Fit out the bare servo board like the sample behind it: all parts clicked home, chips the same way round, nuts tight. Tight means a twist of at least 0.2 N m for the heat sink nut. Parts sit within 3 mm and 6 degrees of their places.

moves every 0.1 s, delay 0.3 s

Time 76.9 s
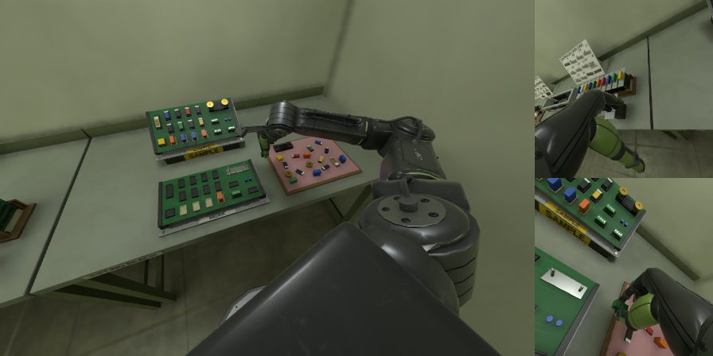C551 R492610367499600500470500595002t515534624i516558626m507544563r490541557l478542551e576571336 L361565259501600500575500433096t515512623i521394624m504394625r487393622l472396602e377557178 E464551

R460511463500499500500e453517506
R475517475
R490520489
R498513496
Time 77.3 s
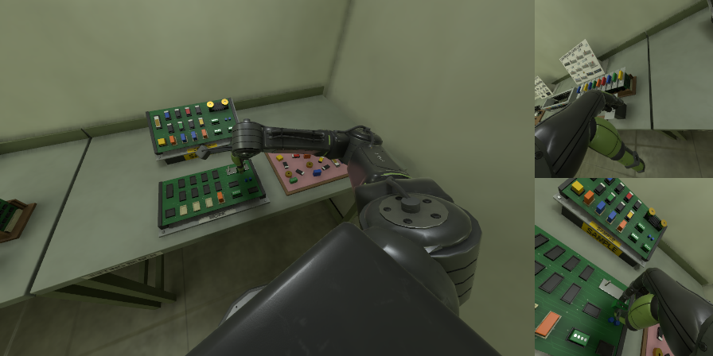C551 R472613350499600500468499595003t515534624i516558626m507545563r490543556l478542551e555580340 L361565259501600500575500433096t515512623i521394624m504394625r487393622l472396602e377557178 E464551

R501504499
hold
hold
hold
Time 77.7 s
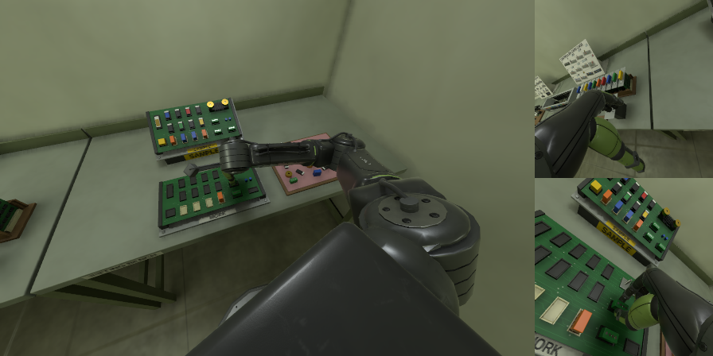C551 R469618347499600500468499595003t515534624i516558626m507545563r490543555l478542551e552583339 L361565259501600500575500433096t515512623i521394624m504394625r487393622l472396602e377557178 E464551

hold
R502499501
R503499501
hold
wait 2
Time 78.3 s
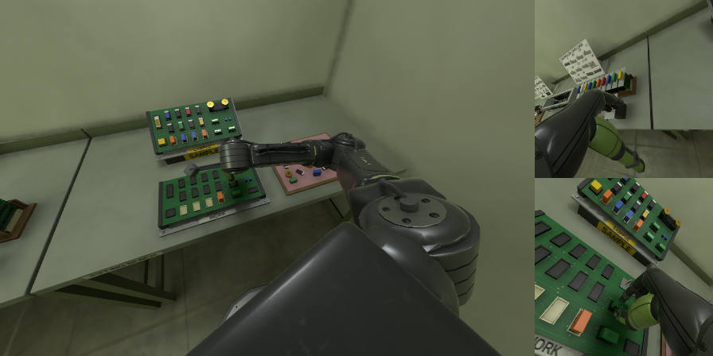C551 R469618347499600500468499595003t515534624i516558626m507545563r490543555l478542551e552583339 L361565259501600500575500433096t515512623i521394624m504394625r487393622l472396602e377557178 E464551

R501500500500499502500
R502501500
R502503500
R501504499501500501500
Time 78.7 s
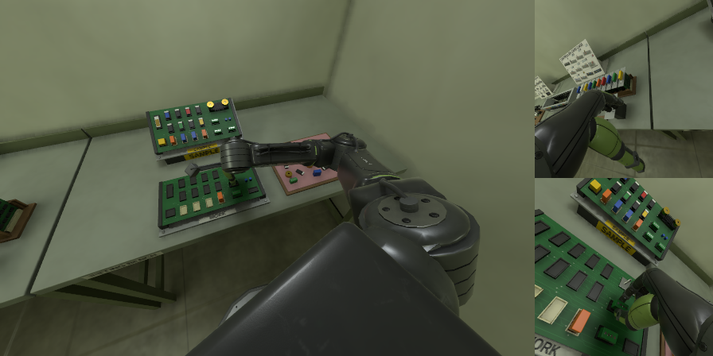C551 R469619347498600500467499595003t515534624i516558626m507545563r490543555l478542551e553583339 L361565259501600500575500433096t515512623i521394624m504394625r487393622l472396602e377557178 E464551

R501505499
R501505499
R501505500
R501506500
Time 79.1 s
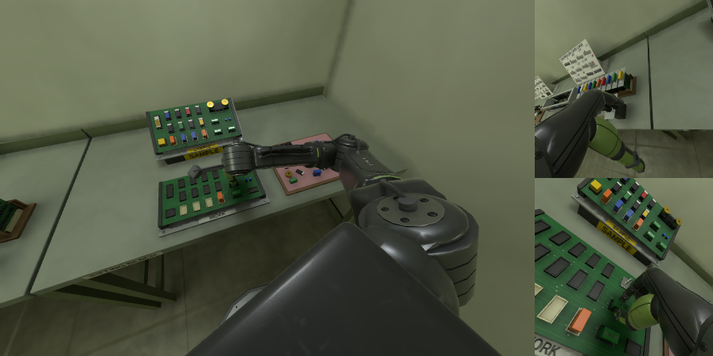C551 R470621347497600501467498594003t515534624i516558626m507545563r490543555l478542551e554584339 L361565259501600500575500433096t515512623i521394624m504394625r487393622l472396602e377557178 E464551

hold
hold
R501500500
R501496499
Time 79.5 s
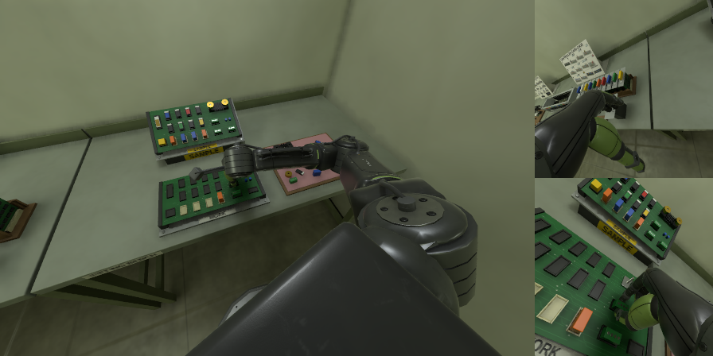C551 R469621348497600502467497594003t515533624i516557626m507545563r490543555l478542551e554584339 L361565259501600500575500433096t515512623i521394624m504394625r487393622l472396602e377557178 E464551

R501496499
hold
hold
Rt502508498i501493497
